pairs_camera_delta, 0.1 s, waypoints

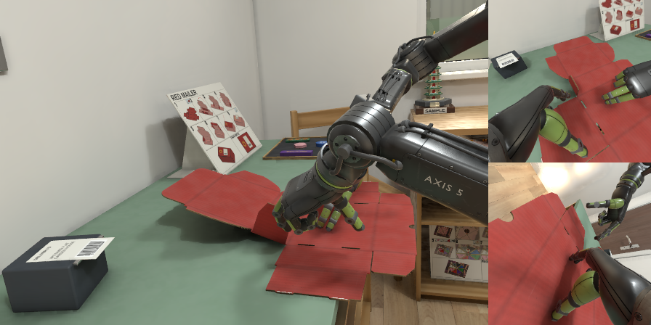R 186 108 861, -32 88 36, -41 22 -88, 96, tips 15 -13 123, 24 104 125, 6 106 126, -10 40 66, -21 39 60. L 127 100 672, 36 72 59, 87 -3 -50, 96, tips 15 12 123, 24 -105 125, 7 -107 126, -10 -40 66, -21 -39 59. Base. Camera 1132, -10 -96 -25

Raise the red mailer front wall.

R: position x=+4 y=+14 z=+8 rotation rx=-3.0 ry=+2.9 rz=-7.8 grip=-8 thumb thumb_x=+16 thumb_y=+15 thumb_z=+3 index index_x=+1 index_y=-13 index_z=+3 middle middle_x=+1 middle_y=-1 middle_z=-1 ring ring_x=+0 ring_y=+0 ring_z=+1 little little_x=+0 little_y=+0 little_z=+0 | L: position x=+61 y=+1 z=-37 rotation rx=-0.1 ry=+0.2 rz=-0.1 thumb thumb_x=+0 thumb_y=+0 thumb_z=+0 index index_x=+1 index_y=-2 index_z=-1 middle middle_x=+0 middle_y=+1 middle_z=+0 ring ring_x=+0 ring_y=+1 ring_z=-1 little little_x=+1 little_y=+0 little_z=+0 | base forward=+0 left=+0 turn_left=+0.0
